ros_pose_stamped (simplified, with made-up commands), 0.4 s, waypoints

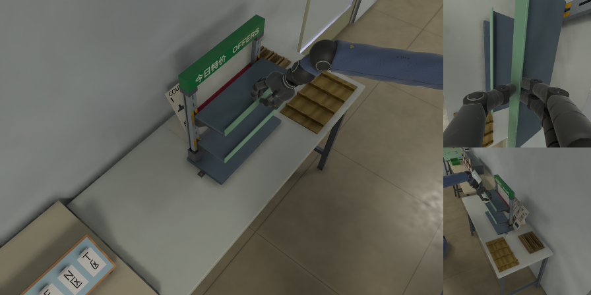R 992 -239 364, 52 19 -83, 77 31 55, 1, tips 0 -12 176, 15 12 178, -15 11 179. Base. Camera 217 351 1399, 51 -28 -81, -48 -87 -1
pose: {position: {x: 0.9925, y: -0.2389, z: 0.3637}, orientation: {x: 0.537, y: 0.793, z: 0.234, w: 0.166}}
gripper: {position: 0.0014}
thumb: {thumb_x: 0.0000, thumb_y: -0.0125, thumb_z: 0.1761}
index: {index_x: 0.0152, index_y: 0.0116, index_z: 0.1784}
middle: {middle_x: -0.0152, middle_y: 0.0112, middle_z: 0.1787}
base: {forward: 0.0000, left: 0.0000, turn_left: 0.000}

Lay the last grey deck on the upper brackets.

pose: {position: {x: 0.9913, y: -0.2391, z: 0.3524}, orientation: {x: 0.535, y: 0.788, z: 0.250, w: 0.174}}
gripper: {position: 0.0000}
thumb: {thumb_x: 0.0000, thumb_y: -0.0106, thumb_z: 0.1752}
index: {index_x: 0.0152, index_y: 0.0093, index_z: 0.1773}
middle: {middle_x: -0.0152, middle_y: 0.0089, middle_z: 0.1776}
